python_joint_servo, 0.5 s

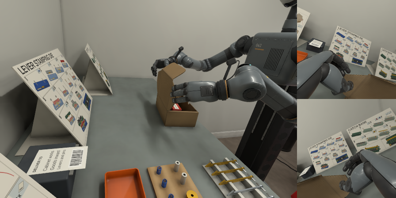R joints 22 47 -30 108 32 -33 94, 671 -132 188, 32 82 -47, 93 -36 1, 25, tips 17 26 123, 25 68 124, 6 67 125, -14 67 121. L joints 20 29 -1 100 58 -53 48, 683 205 190, 23 -85 -47, -97 -26 -1, 22, tips 17 -27 124, 25 -65 125, 6 -67 125, -14 -67 121. Torso joints 641. Base. Camera 921 711 369, -22 -90 -38, -98 19 11
right.servo_j([0.385, 0.818, -0.517, 1.883, 0.551, -0.575, 1.643])
right.gripper.move(0.025)
right.move_thumb(0.017, 0.026, 0.123)
right.move_index(0.025, 0.068, 0.124)
right.move_middle(0.006, 0.067, 0.125)
right.move_ring(-0.014, 0.067, 0.121)
left.servo_j([0.346, 0.507, -0.023, 1.747, 1.014, -0.924, 0.833])
left.gripper.move(0.022)
left.move_thumb(0.017, -0.027, 0.124)
left.move_index(0.025, -0.065, 0.125)
left.move_middle(0.006, -0.067, 0.125)
left.move_ring(-0.014, -0.067, 0.121)
torso.move(0.641)
base.move(0.000, 0.000, 0.000)

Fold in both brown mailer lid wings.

right.servo_j([0.403, 0.731, -0.540, 1.831, 0.470, -0.585, 1.656])
right.gripper.move(0.010)
right.move_thumb(0.017, 0.033, 0.123)
right.move_index(0.025, 0.060, 0.124)
right.move_middle(0.006, 0.057, 0.125)
right.move_ring(-0.014, 0.057, 0.121)
left.servo_j([0.360, 0.469, -0.064, 1.723, 0.962, -0.891, 0.847])
left.gripper.move(0.003)
left.move_thumb(0.017, -0.036, 0.124)
left.move_index(0.024, -0.052, 0.125)
left.move_middle(0.006, -0.057, 0.125)
left.move_ring(-0.014, -0.065, 0.121)
